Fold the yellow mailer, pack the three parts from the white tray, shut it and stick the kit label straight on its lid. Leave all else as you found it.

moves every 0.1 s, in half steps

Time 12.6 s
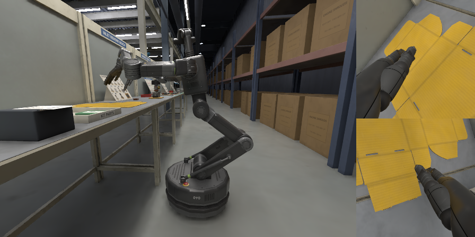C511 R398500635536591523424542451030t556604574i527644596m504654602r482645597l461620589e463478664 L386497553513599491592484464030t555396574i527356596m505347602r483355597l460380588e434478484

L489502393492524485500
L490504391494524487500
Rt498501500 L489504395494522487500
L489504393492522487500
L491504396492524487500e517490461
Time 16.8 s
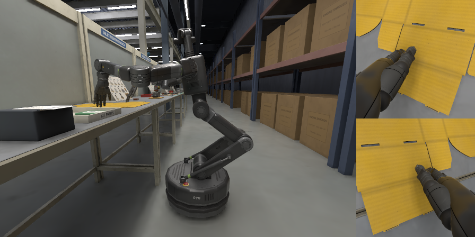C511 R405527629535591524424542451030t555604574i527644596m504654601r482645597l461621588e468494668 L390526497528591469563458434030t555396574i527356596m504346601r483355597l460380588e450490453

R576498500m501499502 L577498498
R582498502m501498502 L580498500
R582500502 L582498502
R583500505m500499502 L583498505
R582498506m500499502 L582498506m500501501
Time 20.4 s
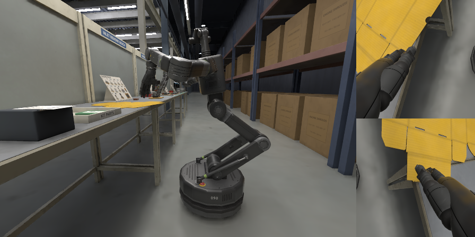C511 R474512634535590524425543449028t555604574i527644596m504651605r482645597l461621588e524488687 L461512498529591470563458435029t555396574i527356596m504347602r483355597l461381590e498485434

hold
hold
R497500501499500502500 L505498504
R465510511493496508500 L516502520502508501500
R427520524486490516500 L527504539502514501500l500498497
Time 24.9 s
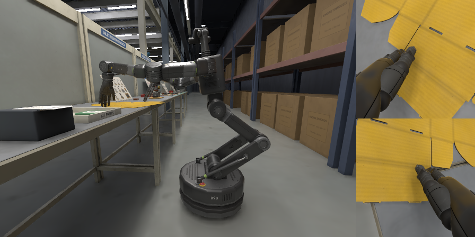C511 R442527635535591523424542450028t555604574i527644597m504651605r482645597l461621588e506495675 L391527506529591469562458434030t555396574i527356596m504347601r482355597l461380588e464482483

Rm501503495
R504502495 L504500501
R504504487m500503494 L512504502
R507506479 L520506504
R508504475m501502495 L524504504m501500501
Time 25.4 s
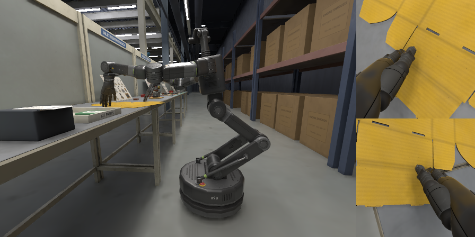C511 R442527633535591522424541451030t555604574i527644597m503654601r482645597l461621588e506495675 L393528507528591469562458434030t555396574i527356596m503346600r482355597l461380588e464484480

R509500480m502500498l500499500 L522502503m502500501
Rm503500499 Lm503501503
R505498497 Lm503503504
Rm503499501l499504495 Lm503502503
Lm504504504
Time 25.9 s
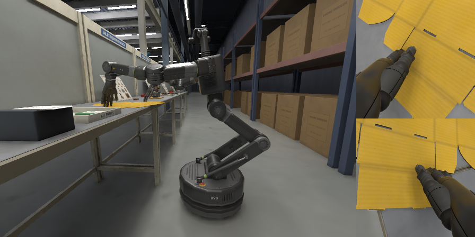C511 R443528631535591523424542451030t555604574i527644596m504655597r482645597l461619590e505496674 L395528508528591470563459434030t555396574i527356596m503345600r482355597l461379588e466486477

Rm502499502l499504495 L507502498m504503504e498494499
R505500497m502499503e499494502 L521502494m504503503
R507500498m502498503 L538500487
R508500496m502498503 L551500481m505504505
R508502496m502498503 L558502477m505503503
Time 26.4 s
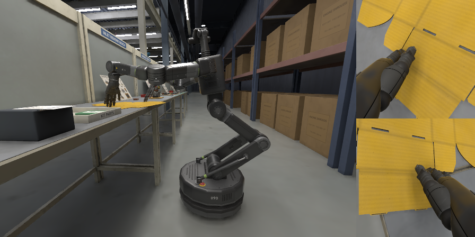C511 R444528631535591523424542451030t555604574i527644597m504655599r482645597l461620588e506495675 L400528506528591470563459434030t555396574i527356596m503347603r483355597l461379588e469487469

R508500496m503498504 L563502477m505502502
R508500496 L566502478m505502501
R510500495501498498500 L569502477m504501500
R510502495m504496505 L571502477m504501500
R510502495m504495506 L572502480m503501499
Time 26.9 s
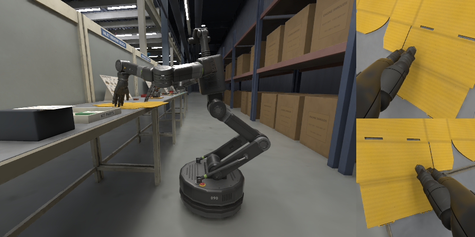C511 R446528630534591522423541451030t555604574i527644597m503655600r482645597l461620588e507495676 L418527500527591470563460434029t555396574i527356596m505348604r483355597l461379588e478491454

R510502495m504495506 L573502482m503500498
R511502497m504495506 L570502487m503499497
R510498501m504495506 L562500491m502498496
R504478506 L536480493m502497495l500501501
R494462511501498498500 L514460496m502497493l499498497
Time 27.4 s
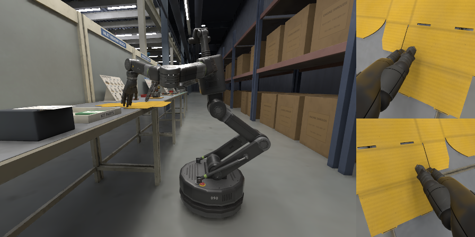C511 R447525630535591523424542450028t555604574i527644597m507651605r482645597l461620588e507495676 L431525497528591469563459434029t555396574i527356597m507348604r482355597l461380589e487492444

R470472520493494508500m500499501 L532460517501508498500m500496494e499480496
R451498528484488518500m498503497 L571478539502516501500m498498497
R442514535479486525500m497503496 L595488549502522501500m497501502
R439518537478486527500 L602490553502522501500
R438520534478486527500m499502497 L602492555502522501500l500498497
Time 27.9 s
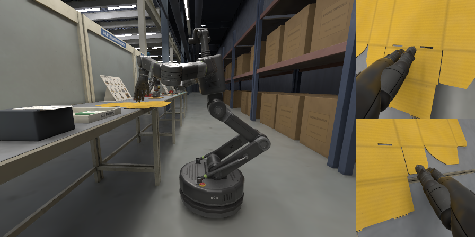C511 R433526637517598511424520438028t555604574i527644597m505651606r482645597l461620588e509496677 L450520507522592467552460425030t555396574i527356596m504346601r482355597l460379588e489489442

R436520533478486528500m500503496 L600494555502520501500
R436520533478486528500m500503496 L600494553504522499500
R438522534478486527500 L602492553504522499500
R438522534478486527500 L602492553503522499500
R441520531478486527500 L594494548502518501500
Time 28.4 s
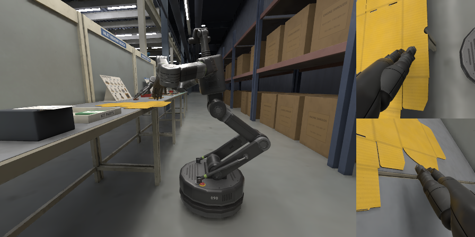C511 R417531644496600493431492428028t555604574i527644597m505651606r482645597l461621588e508502674 L472519520515592465538462416030t555396574i527356596m504346601r482355597l461380588e487491444

R461512521485492518500 L561496531502512501500
hold
L504498499
R503496497502500501500 L501498498501500498500
hold
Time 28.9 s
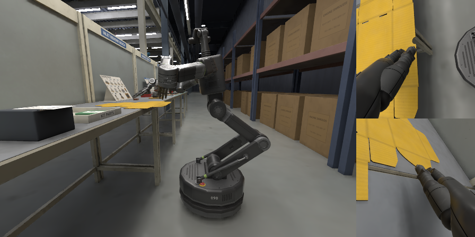C511 R411533646488598487434482427028t555604574i527644597m505651606r482645597l461621588e506504672 L480519524514593465534462414030t555396574i527356596m504346601r482355597l461380588e485491447

hold
R494518487494494504500 L506522508500510500500
R489534475488490511500 L509544516500518500500
R491534478490492509500 L508550513500518500500
R496516488494496504500 L504538508
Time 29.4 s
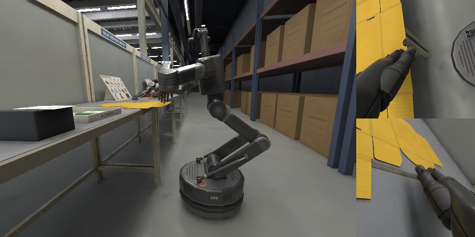C511 R409539643484597481439475425028t555604574i527644597m505651606r482645597l461621588e505507669 L481527526510593464525462411030t555396574i527356596m504346601r482355597l461379588e484496448

L502526501
R503500497 L503524499
R497504495499500502500 L498526499500502500500m500501501
R491510490499498504500 L496528501500502500500
R487516487497498503500 L494528500
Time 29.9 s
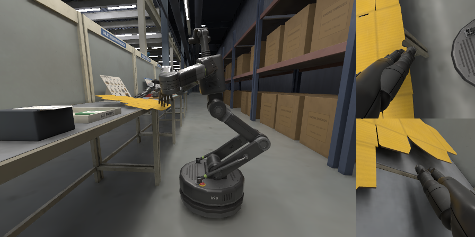C511 R408540642483596479440473425028t555604574i527644597m505651606r482645597l461621588e504508668 L480533527510593464524463410030t555396574i527356596m504346601r482355597l461379588e486499447

R485514482495498503500 L494526498m501501501
R478510459494498504500 L496518499
R470504431493496508500
R465502416491498508500e472510463
R465502415491498508500e471508461 L503498499e498492499
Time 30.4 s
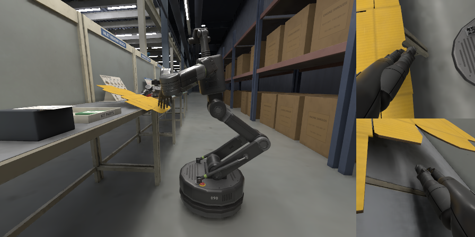C511 R401543629480594473443466425028t555604574i527644597m505651606r482645597l461621588e499511660 L479537527509593464524463410029t555396574i527356596m505347602r483355597l461379588e487501447

R470496418485496512500 Lm500499500
R478488427480494516500 Lr500501501
R482486433475492517500
R483484437477492518500 L502496501m499502502
R491488459485494512500 L504488499m499503503r499501501l500501501
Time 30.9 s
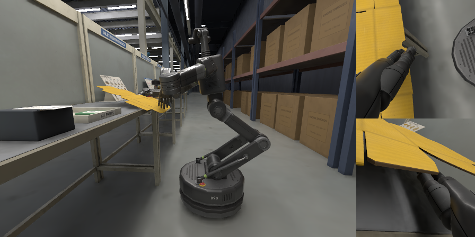C511 R394540608470584455454445430028t555604574i527644597m505651606r482645597l461621588e494515650 L479536527510593464524463410029t555396574i527356596m505347603r483355597l461379588e487500447

L507476498m499502502
L509464499m499500499l499498497
L509454499m500498497l499496495
L506442500m500498498r501500500
L499434502
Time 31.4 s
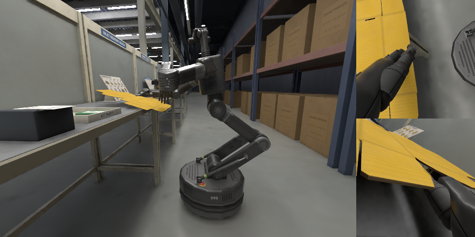C511 R394540607469583454454444431028t555604574i527644597m505651606r482645597l461621588e494516649 L481525526509593464524463410030t555396574i527356596m504346601r482356598l460379588e485496448

L477440505498494499500
L450454511496490499500
L423468514496486499500l500501501
Ri500499501 L408476518494484498500l500498497
L401478518494482498500
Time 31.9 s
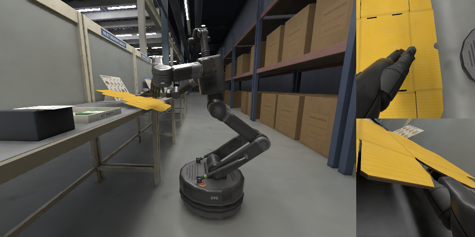C511 R394540607469583454454444431028t555604574i527644597m505651606r482645597l461621588e494516649 L466516529514592463532460414030t555396574i527356596m504346602r483356598l461381589e478490455

L406484517496484499500
L431510511497488501500
L462534506
L487532502
Ri500501499
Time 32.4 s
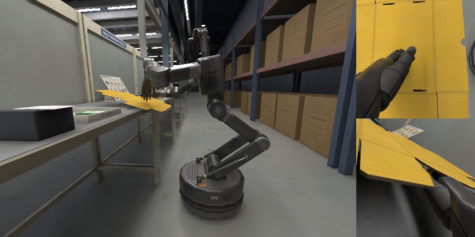C511 R394540608469583454454444431028t555604574i527643597m505651606r482645597l461621588e494516649 L451520532518591462538458418030t555396574i527356596m504346602r483356598l461379588e474491461

hold
L502498501500500500500
hold
hold
L503510499
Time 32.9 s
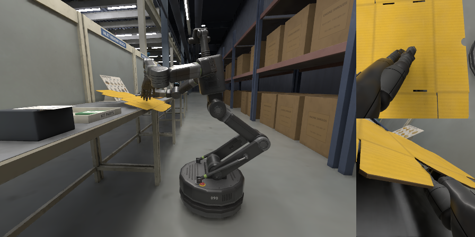C511 R394540608469583454454444431028t555604574i527644596m505651606r482645597l461621588e494516649 L451520532518591462538458418030t555396574i527356596m504346602r483356598l461379588e474491461

L503524499
L503532499
L502530501
L503532499m501499498
R503492499i500500501 L503534499
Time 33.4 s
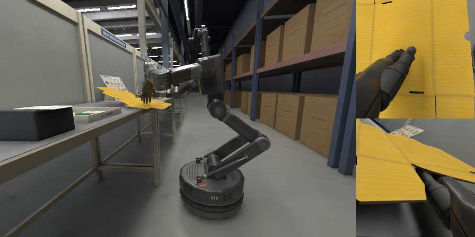C511 R394541607469583454454444430028t555604575i527644596m505651606r482645597l461621588e494516649 L451526532516592464540460417031t555396574i527356596m504344599r483356598l461379588e476494459

R506466502503496497500 L503528499m501500500
R513436504508490494500 L502520501m501503503l500501501
R523410508513484492500i500500499 L504516501495500496500m501503504l499498497
R535400508518482489500t501500499i500501499 L505522497499500497500
R546400509521482488500i500500499e490436535 L507530492508502501500m501506508
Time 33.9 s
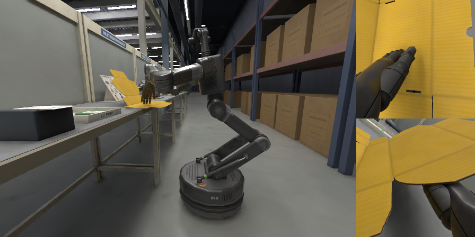C511 R400523609479589460460455420028t554604575i527644596m505651606r482645598l461621588e492508653 L451530532514594469540466415032t555396574i527356596m507342596r483355598l460380588e478497457

R553404505521482488500e495438534 L508538488519500506500m499507509
R561412501523482489500t502500499i500499501 L506544487526500511500m497508510
R568420499522482491500 L504544489528498511500m496507509e558520448
R574428500524482491500 L503544491528498511500m496508509
R580440500524482491500t503499499 L503544492528498511500m495509510
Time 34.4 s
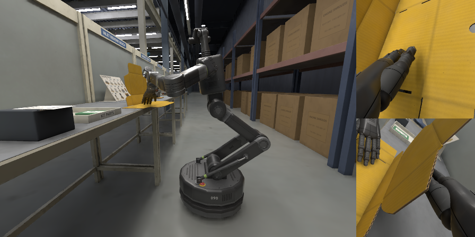C511 R415504610491597475469474409027t554605574i527643597m505651606r482645598l461621588e492494661 L451538532502600494542494409032t555396574i527356596m509342597r483355597l460379588e492502443

R588456496522484492500t504499499 L501546496530498512500m494509511r499500501
R593472493522488492500 L501546498530498512500i500501501m494509510
R594490491522492492500 L500546500530498512500m493510511
R590502490521494494500t503499500 L499546502528498511500i500502503m493512512r500503503
R586518489522494492500t503499500e528498529 L497540501522498510500r501504504
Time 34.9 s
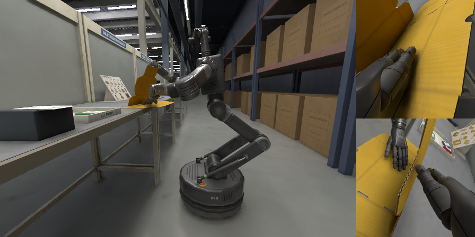C511 R441499609498600497477497403028t556604574i527643597m505651606r482645598l461621588e498491669 L450547534486595528539531414031t555396574i526355595m505344599r482353596l460379588e507506435

R576526487520492490500 L498534499515498505500i501503504m494511512r501504503l500498497
R546530484523494482500 L499526497506498500500m494511511r501502502l500498497
R512532477523496474500t503499500 Lm495511512r501502503l500498497
R489532471523496470500t502499501 Li501503503m495512512r501502503
R480530470523494470500 Ll500498497
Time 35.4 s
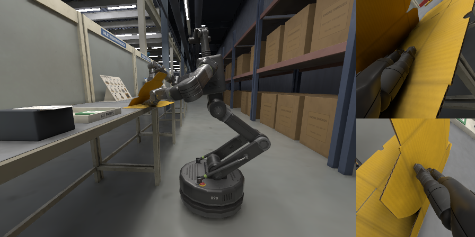C511 R448507606515598515483517403029t559603573i527643597m505651606r482645598l461621588e495490666 L450549535483592536538540416031t555396574i526355595m504345600r482354596l460378587e510507434

R477526469525496470500t499500501e445472437 Li501504503l500499497
R475522468525498470500t497501501e448460436 Li501504504m495513513r500503503l500499496
R470518469525498470500e450456430
R468518468525498470500t497501500m500503497e451456420 Li502503503r501503504
R473520468526502473500m500503496e458464416 Li502504504l500500501
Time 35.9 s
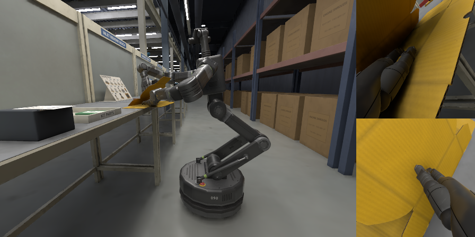C511 R442512599540585535493541409029t556604575i527644597m505651605r482645598l460621588e482481648 L450549535482592536538540416031t555396574i526356595m504345601r482354596l461377583e510508434

R480522470523504476500l500499500e467478422 Lm495514513r501504504
R480506489508502496500m499502497 Li501504505m495514513r500503503l500501503
R477488513492498516500 Lm495514513l500500501
R475482530486500529500m499499500l499504495 Lr500504504
R475488532484504530500m500498501 Li501504505
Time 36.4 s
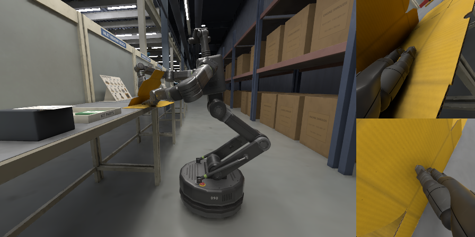C511 R436512598540585535490542410031t555604574i527644596m504655600r482645598l461619590e479477644 L450549535483592536538540417030t555396574i527356596m504346601r482355597l460377585e510508434

R475496530481506532500m500499502 Lm495514514l499499499
R475500532479504531500 Lr501504505l499499498
R467508535477504530500 Li501504505m495515514r501505505
R458516539476504528500m500499500 Lm495514513r501504505
R452524537477502526500m500499500 Ll500499499
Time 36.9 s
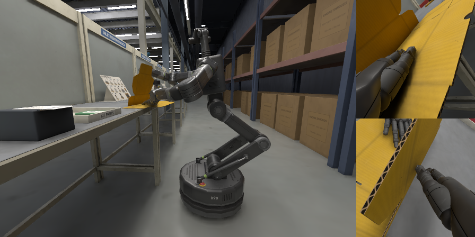C511 R425514607514598514476517404029t555604574i527643597m504653602r482645598l460621588e486482656 L450549535482592536538540417030t555396574i527356597m504347602r482355598l460378586e510508434

R451526540474502527500t501500500 Li501503503m495514513
R459526552475504523500 L503516492488498492500l500499499
R467526567479506518500e528524530 L503512491486498491500l500499498
R476528585481506513500t501500500e528522529 L503508491482498490500i500504504
R484530598482508509500e528518529 L504504489479498487500
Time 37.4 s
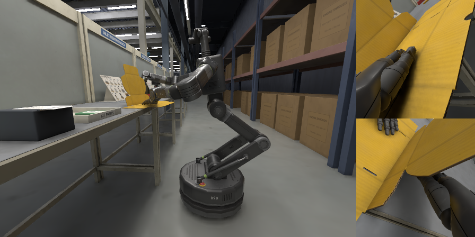C511 R415522623498600493471493404030t556604574i527643597m504653602r482645598l460621588e492489663 L450547535484593532538536415029t555396574i527357597m504347602r482356598l460378586e509507434

R497530602484508505500t501499500e532518530 L504502489477498486500m495514512r500503503l500499499
R511524601488508504500t497501500e533514532 L504500489477498486500
R530522601491506503500e542514539 L504500489477498486500m496514512l500498498
R544516595495506503500t495502500e551510544 L504498489475498485500r501502502l500498498
R560512579500502500500t501500500e560506548 L504494489473498487500m496515513
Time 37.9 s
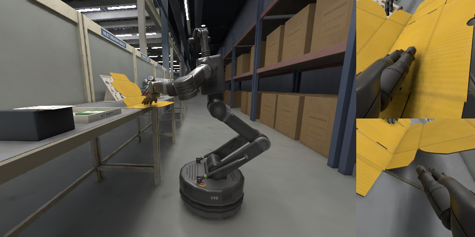C511 R420528648494599485466483408028t553605574i527643597m504653602r482645598l460621588e502493673 L450544533490598519540521411029t555396574i527358598m504347602r482356599l460376584e505505436

R573508558507500498500 L504492489472498484500m496515514
R588506534515496494500 L504490489470496484500m496514513r501501501
R598502510522492492500t501499500 L504492489470496484500l500501501
R601490483527488490500 L501498490i501501502m496515514
R591484467527486490500 L501506490486498491500i501501501
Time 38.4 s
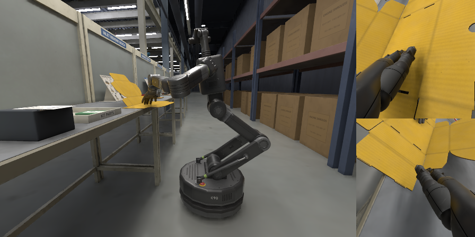C511 R442529654499600499470498405030t556604574i527643597m504653602r482645598l460621588e521492685 L451540532497600504542505409028t555396574i527359599m504347602r483357599l460377585e497504440

R556486470517490493500 Li501500500m497515514r500499499
R522494486508496496500 Li500501501r499498498
R503498497t500501500l500499500 Li500499499m497515514
hold
hold
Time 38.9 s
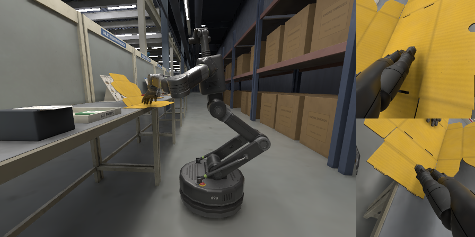C511 R449527651501600507474507404029t556604574i527643597m504653602r482645598l461618591e525490687 L451539532498600503541504409029t555396574i527358598m504346602r482355598l460377585e497504440

R535480476505514497500l499504495 L496482482487506494500i500499499
R572462455510526495500 L490452473484514492500i500499499
R594452445515532494500e569460527 L487430468482518492500m499513512
R590454439515532494500 L486426466485520493500m500507505
R556466426513528494500 L468448443493516496500m503493495
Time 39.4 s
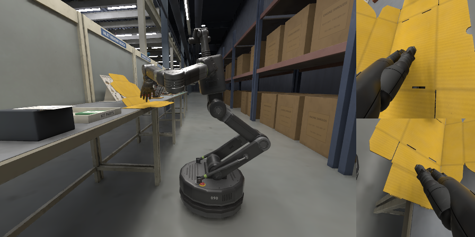C511 R465519642507599515456517412029t556604574i527643597m504653602r482645598l460620588e536484692 L449528526501600494530494405022t555396574i527357597m501361616r482355597l460377585e492498441

R520482410509522492500 L452478416501512498500m503489491
R498490400510518491500 L441494398504510499500m502489491
R496490399511518491500 L442496396506512502500m501494494
R498488400511518493500 L444496397506512502500m500496495
R500490401511518493500e401498448 L443496401508510503500m500497496
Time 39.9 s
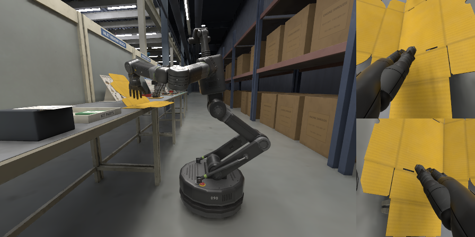C511 R468516615518596523442529424029t556604574i527643597m504653602r482645598l460621588e518486685 L433525499501600498519498402029t555396574i527357597m504348604r482355597l460377585e497494437

R494500403508516494500e409498444 L434500413509506503500
R488512410503516497500 L423508428514504503500
R482528414500514500500 L408518446520500504500
R481538424497512503500 L401524467523496506500
R486538447 L404516504525492506500e437508561
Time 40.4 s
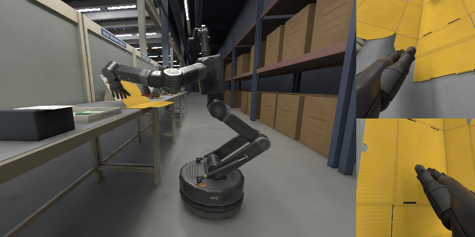C511 R464522593522595523433532433029t556604574i527643597m504653602r482645598l460621588e498488670 L411529485498599516518516403029t555396574i527357597m504347602r482355597l460377585e489497443

R494530475497504503500 L411502540523490506500
R501526492 L416490567521488507500
R503524499 L423488580519486506500
R502522501 L442488586517490506500
R502522501 L466490590515494505500
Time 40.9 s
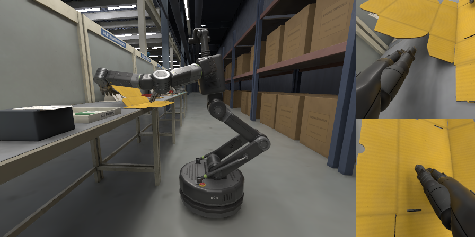C511 R463529591522595522432531433029t556604574i527643597m504653602r482645598l460621588e497493668 L392527503492594533525534409029t555396574i527357597m504347602r482355597l460377585e475497461

R502522501 L492492592513500506500
R504520501m500499501 L511494592511502506500e500524513
R504518501 L521494589508504503500e501520511
Rm502499502 L519492580506506502500i500499499e497516514
R501514503m502500501 L518486572504506501500i500499498e495510515
